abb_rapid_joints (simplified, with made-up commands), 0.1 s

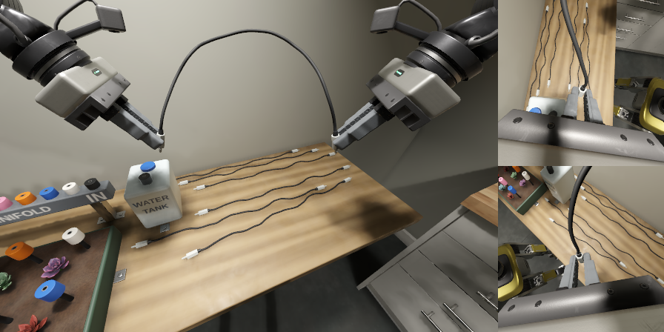R joints 118 64 -92 116 -57 75 -20, 383 -160 283, 14 51 -85, 97 -26 0, 12. L joints 127 64 -102 116 -55 72 -22, 383 163 284, 14 -51 -85, -96 -26 0, 12. Torso joints 415. Base. Head 0 40. Camera 125 0 438, 77 0 -64, 0 -100 0
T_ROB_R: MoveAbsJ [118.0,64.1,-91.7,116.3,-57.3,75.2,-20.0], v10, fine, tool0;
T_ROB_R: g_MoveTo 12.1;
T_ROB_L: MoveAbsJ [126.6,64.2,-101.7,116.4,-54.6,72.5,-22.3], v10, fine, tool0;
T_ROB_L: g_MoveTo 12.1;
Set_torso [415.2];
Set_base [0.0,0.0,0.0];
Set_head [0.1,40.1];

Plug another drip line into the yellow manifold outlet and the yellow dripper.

T_ROB_R: MoveAbsJ [118.0,64.0,-91.7,116.3,-57.3,75.2,-20.0], v40, fine, tool0;
T_ROB_R: g_MoveTo 0.2;
T_ROB_L: MoveAbsJ [126.6,64.3,-101.7,116.4,-54.6,72.5,-22.4], v40, fine, tool0;
T_ROB_L: g_MoveTo 0.2;
Set_base [0.0,0.0,1.4];
Set_head [0.2,40.1];
